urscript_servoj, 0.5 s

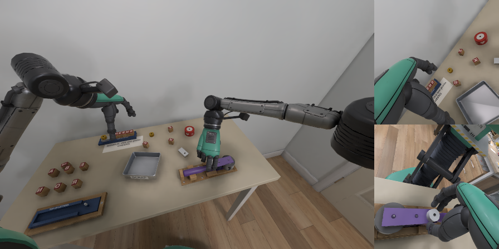R joints 99 15 -106 73 127 -94 -121, 432 -27 64, 1 -1 -100, -100 7 -1, 30, tips 15 24 124, 24 70 125, 6 69 125, -10 40 63, -22 40 56. L joints 29 57 3 135 57 -102 36, 430 283 223, 0 0 -100, -100 0 0, 96, tips 15 12 123, 23 -106 124, 6 -106 125, -10 -40 67, -22 -39 60. Torso joints 230. Base. Camera 150 14 490, 75 13 -65, 16 -99 -2
servoj([1.7197, 0.2631, -1.8485, 1.2781, 2.2088, -1.6430, -2.1155]) # right
rq_move(175) # right
set_thumb([0.015, 0.024, 0.124]) # right
set_index([0.024, 0.070, 0.125]) # right
set_middle([0.006, 0.069, 0.125]) # right
set_ring([-0.010, 0.040, 0.063]) # right
set_little([-0.022, 0.040, 0.056]) # right
servoj([0.5018, 0.9932, 0.0567, 2.3559, 0.9914, -1.7751, 0.6223]) # left
rq_move(0) # left
set_thumb([0.015, 0.012, 0.123]) # left
set_index([0.023, -0.106, 0.124]) # left
set_middle([0.006, -0.106, 0.125]) # left
set_ring([-0.010, -0.040, 0.067]) # left
set_little([-0.022, -0.039, 0.060]) # left
set_torso([0.230])
set_base([0.000, 0.000, 0.0000])

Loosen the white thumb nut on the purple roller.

servoj([1.8239, 0.6603, -1.9508, 1.7369, 2.2150, -0.8830, -1.1284]) # right
rq_move(173) # right
set_index([0.024, 0.069, 0.125]) # right
set_middle([0.006, 0.069, 0.126]) # right
set_ring([-0.010, 0.040, 0.066]) # right
set_little([-0.022, 0.040, 0.059]) # right
servoj([0.5098, 0.9943, 0.0576, 2.3558, 0.9963, -1.7802, 0.6230]) # left
set_little([-0.021, -0.039, 0.060]) # left
set_torso([0.228])
set_base([0.000, 0.000, 0.0002])
